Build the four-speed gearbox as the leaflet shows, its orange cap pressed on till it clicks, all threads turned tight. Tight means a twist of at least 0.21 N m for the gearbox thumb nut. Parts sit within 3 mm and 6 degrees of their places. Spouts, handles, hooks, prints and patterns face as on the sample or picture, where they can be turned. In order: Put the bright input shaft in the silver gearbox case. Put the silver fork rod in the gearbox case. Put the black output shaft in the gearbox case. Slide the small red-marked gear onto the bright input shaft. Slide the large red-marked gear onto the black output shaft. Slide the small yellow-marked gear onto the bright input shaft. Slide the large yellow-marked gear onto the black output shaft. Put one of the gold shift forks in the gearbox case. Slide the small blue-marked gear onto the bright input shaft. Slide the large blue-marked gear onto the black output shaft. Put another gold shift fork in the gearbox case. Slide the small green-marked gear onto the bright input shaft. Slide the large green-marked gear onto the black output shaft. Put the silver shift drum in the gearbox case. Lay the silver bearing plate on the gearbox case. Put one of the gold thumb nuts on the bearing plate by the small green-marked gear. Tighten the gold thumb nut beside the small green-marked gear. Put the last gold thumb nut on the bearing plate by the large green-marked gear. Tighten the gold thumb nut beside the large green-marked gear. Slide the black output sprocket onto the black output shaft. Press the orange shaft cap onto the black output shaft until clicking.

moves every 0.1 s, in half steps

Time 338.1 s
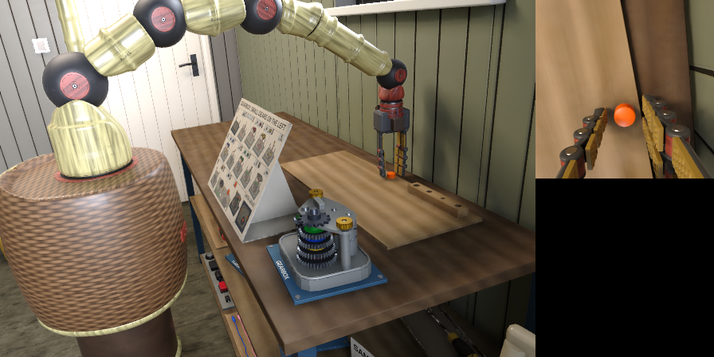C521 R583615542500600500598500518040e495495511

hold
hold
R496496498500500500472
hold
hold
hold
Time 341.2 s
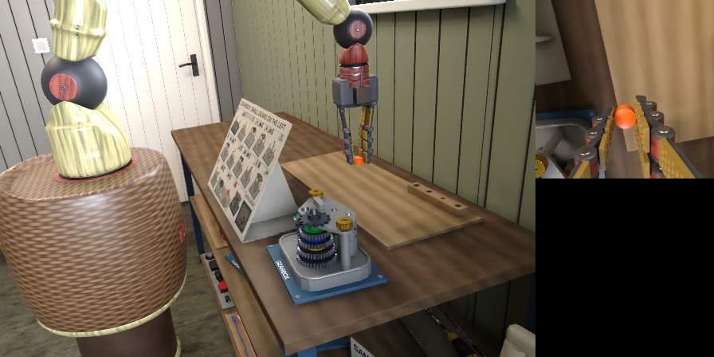C521 R544580480501600501598499518022e464443479

R443480409498500502500
R443484409
R441488409
R441492407
R443492407
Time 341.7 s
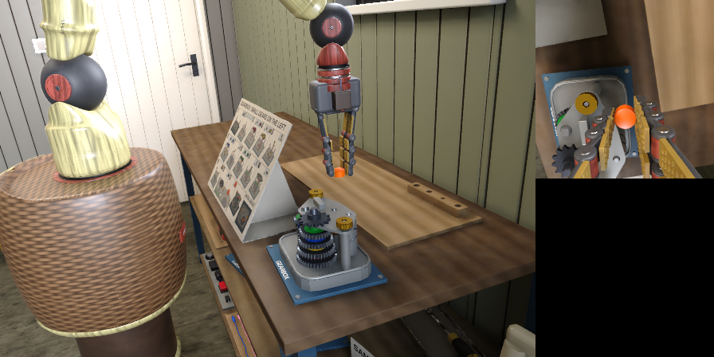C521 R529576455500600501598500518022e453436468

R443494407
R443494409
R444496413498500502500
R450496420
R465510446
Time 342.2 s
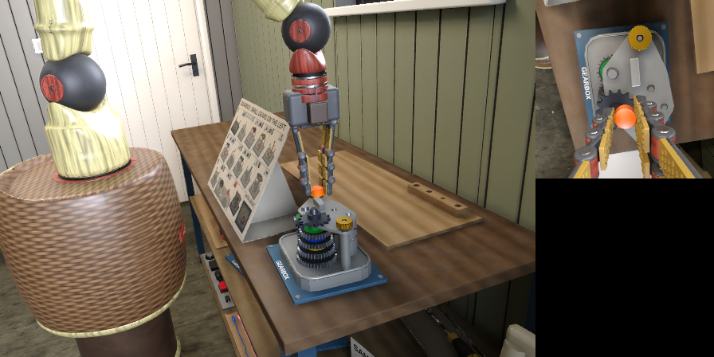C521 R515576433500600501598500518022e445433458

R481520471
R492516490
R498504498
hold
hold
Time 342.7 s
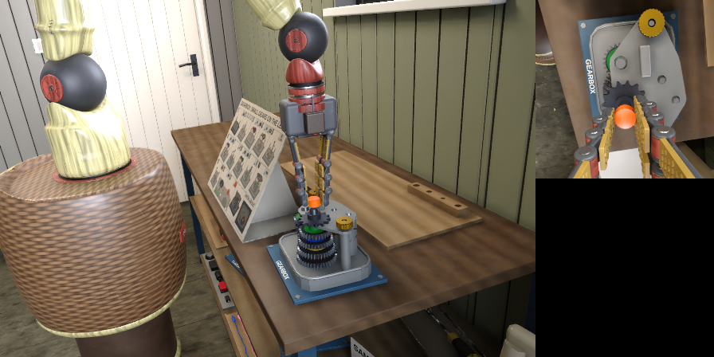C521 R513579430499600500598501518022e446434456

hold
hold
R500498504
hold
R498498504
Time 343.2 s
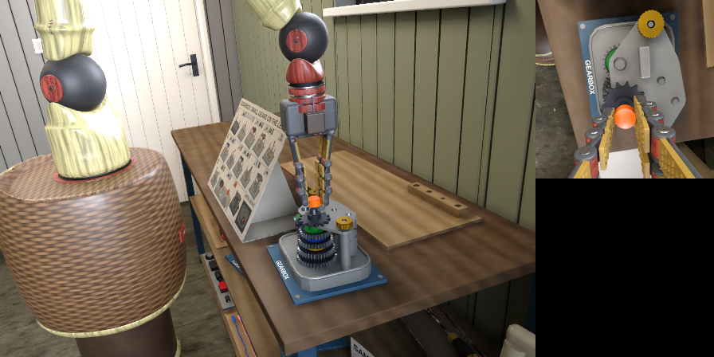C521 R514579431499600500598501518022e446434457

hold
hold
hold
R498498500
R496504500
R496508500
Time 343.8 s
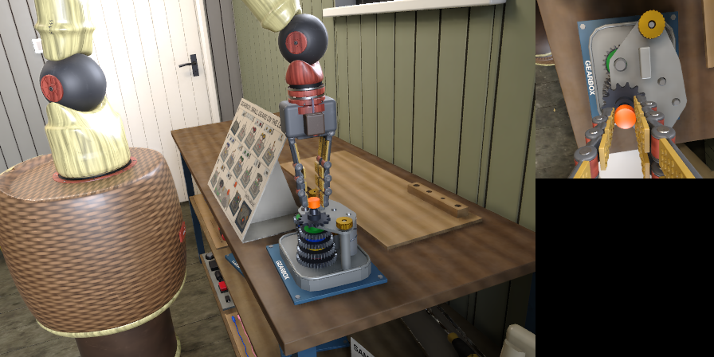C521 R513580431499600500598501518022e446434456

R496508502
R498508502
R498508500
R498508500
R498506500
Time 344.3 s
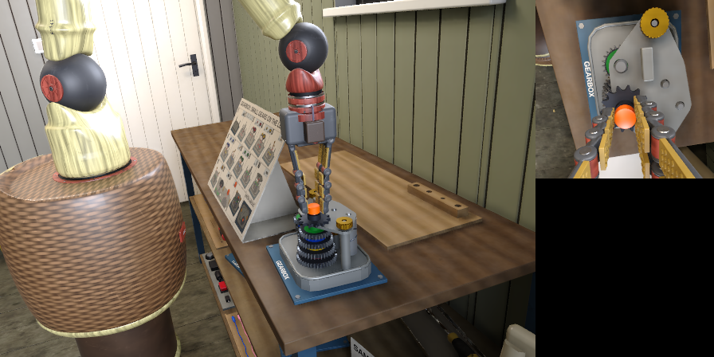C521 R513584431499600500598501518022e448436456

R498504500
R498496500
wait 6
R498500500
R498506500
R498510500
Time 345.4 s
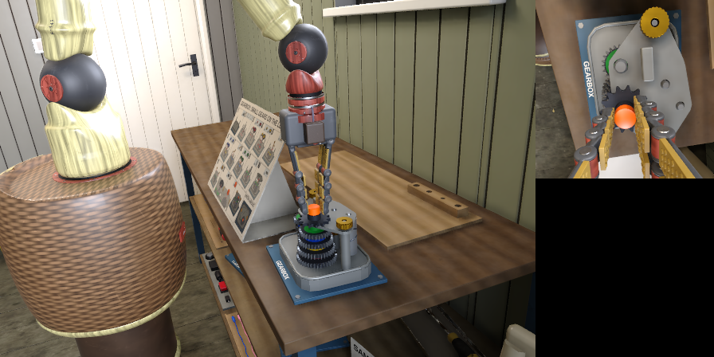C521 R513584431500600500598500518022e448436456

R498514500
R498520500
R498524500
R498528502
R498532500
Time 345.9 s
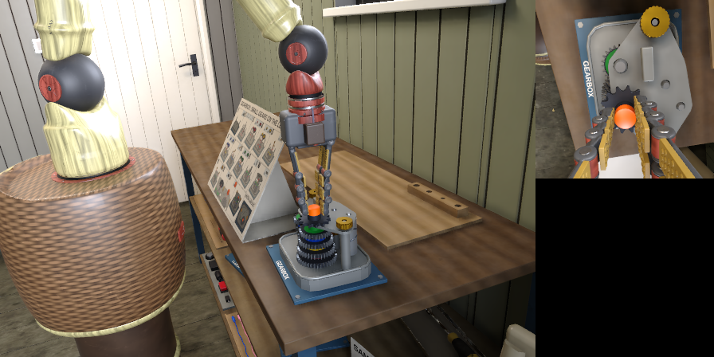C521 R513584431499600499598501518022e449437455

R500498498500500500500
R498494500
hold
hold
hold
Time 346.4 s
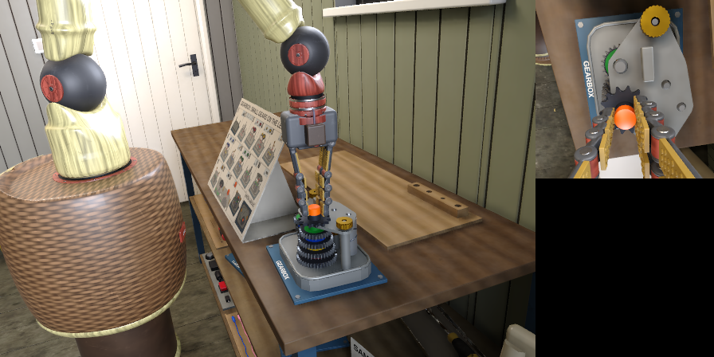C521 R513585431499600499598501518021e449436456

hold
R498494502502500498500
R498492502
hold
hold
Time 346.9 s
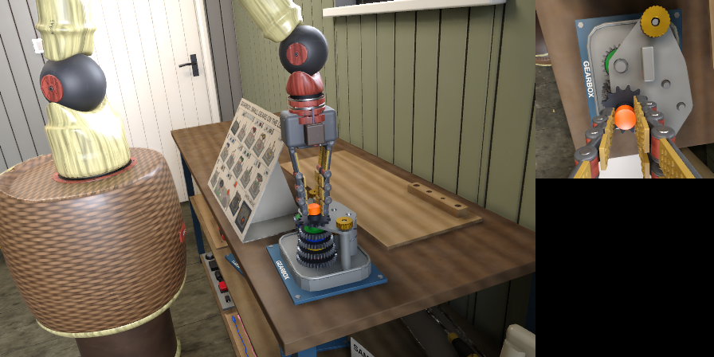C521 R513584431499600500598501518021e448436456

R498494502
hold
hold
R498498502
R498502502
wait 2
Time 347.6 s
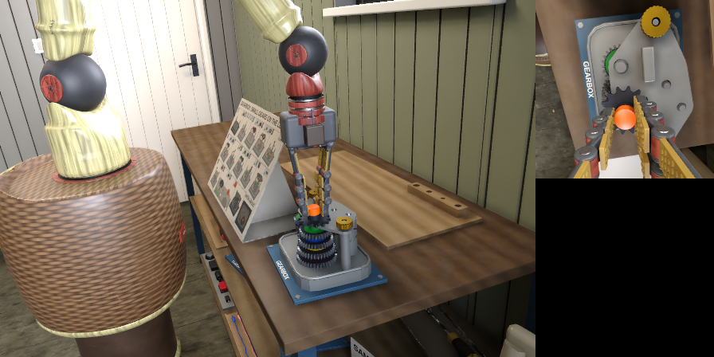C521 R513585431499600500598501518021e448436456

R498498502500500500510
hold
hold
hold
hold
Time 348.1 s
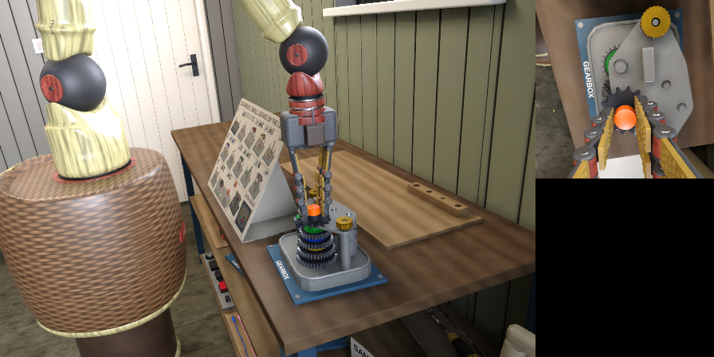C521 R513585431499600500598501518026e449436456

R498498500
hold
hold
R498492502
R498478502
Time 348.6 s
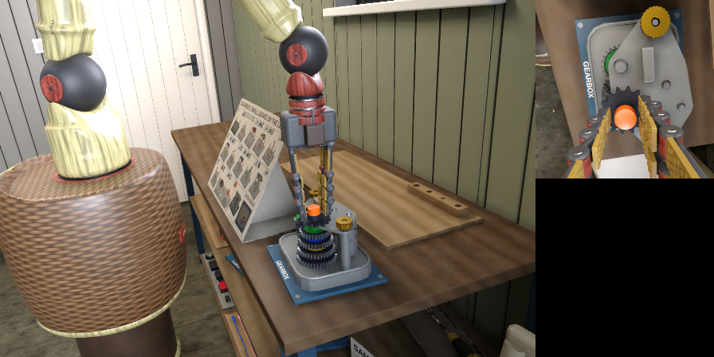C521 R513584431499600500598501518032e448436456

R498456500500500498540
R496430500500500498540
R496410500500500500540
R496402500500500502540
R498406500500500502540
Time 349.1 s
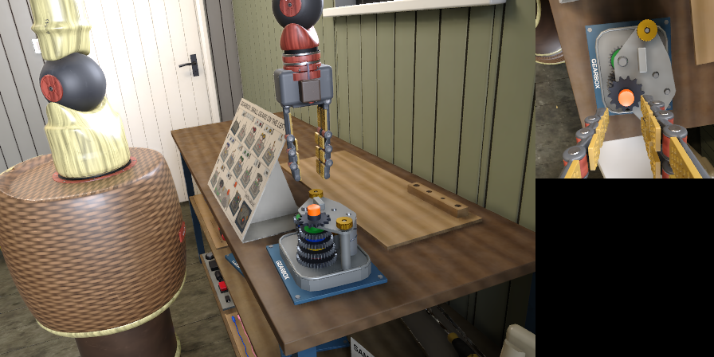C521 R513564431500600500598500518040e438428459

R500426500500500500540
R500450500500500500536
R498474500
hold
hold
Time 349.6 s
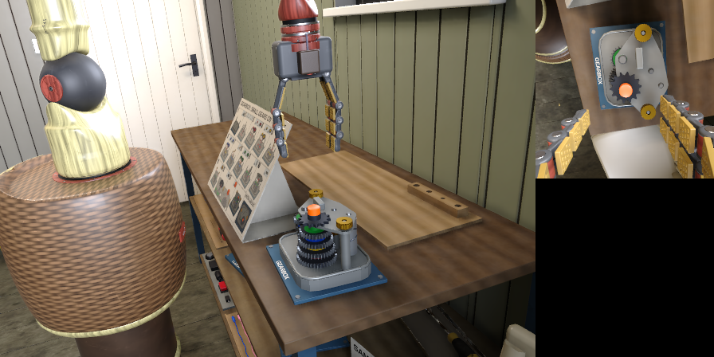C521 R513555430500600500598500518080e433425461

hold
hold
hold
hold
hold
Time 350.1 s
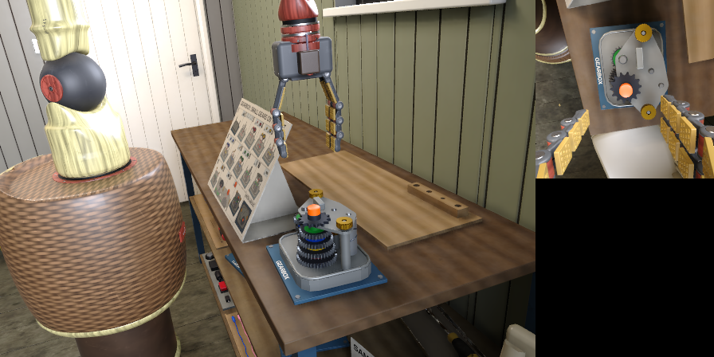C521 R513555430500600500598500518080e433425461

hold
hold
hold
hold
hold
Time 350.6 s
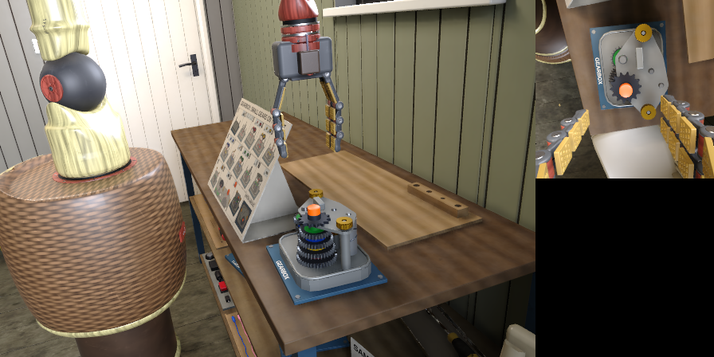C521 R513555430500600500598500518080e433425461

done
